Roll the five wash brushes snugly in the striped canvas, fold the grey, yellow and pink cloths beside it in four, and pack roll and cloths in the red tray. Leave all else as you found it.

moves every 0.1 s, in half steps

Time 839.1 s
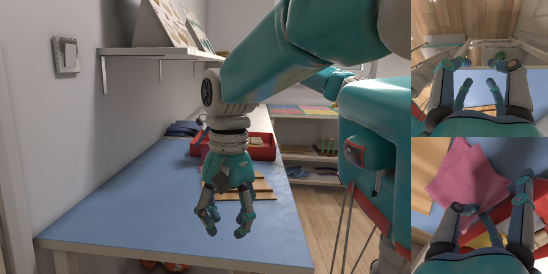C514 R514577513500600500517500599000t500491621i584500618m500505619r424500622e580498533 L511562355500600500418500442043t500529623i528500623m500472623r472500623e541485294

R501498498502500501500
R501498498
hold
hold
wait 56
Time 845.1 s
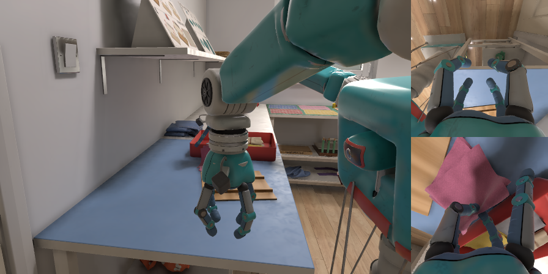C514 R514577513500600501517499599000t500491621i584500619m500505619r424500622e580498533 L511562355500600500418500442043t500529623i528500623m500472623r472500623e541485294

R501490507
R502486514497500501500
R503484519
R504484519
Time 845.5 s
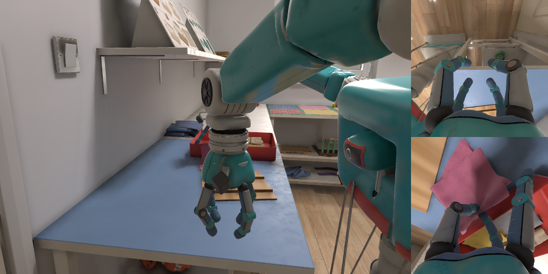C514 R515575516500600500517501599000t500491621i584500618m500505619r424500622e582498534 L511562355500600500418500442043t500529623i528500623m500472623r472500623e541485294

R503484519
R503486519
R502488521e504492500
R504488521
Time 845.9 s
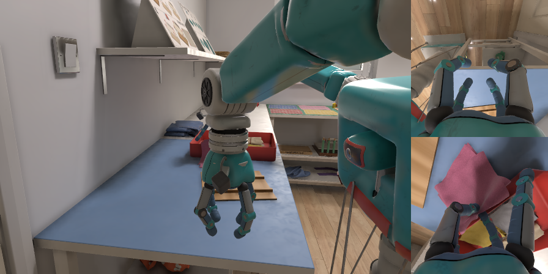C514 R515572520500600500517501599000t500491621i584500619m500505619r424500622e583497534 L511562355500600500418500442043t500529623i528500623m500472623r472500623e541485294

R504490521
R504492521
R504494521
R504494521
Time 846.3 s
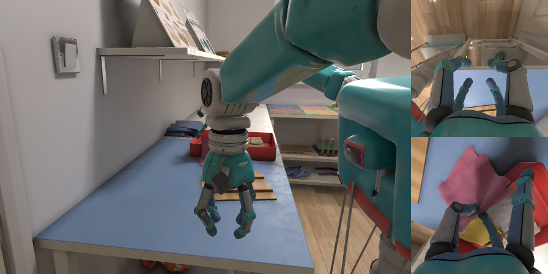C514 R515571525500600500517501599000t500491621i584500618m500505619r424500622e585497535 L511562355500600500418500442043t500529623i528500623m500472623r472500623e541485294

R504496521
R504496521
R505498522
R505498522
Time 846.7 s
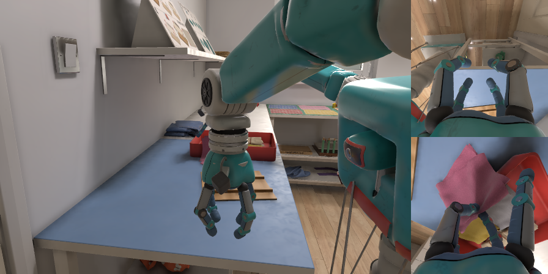C514 R516571529500600500517500599000t500491621i584500618m500505619r424500622e586498536 L511562355500600500418500442043t500529623i528500623m500472623r472500623e541485294

R504500521
R504500521
R504502521
R504504521
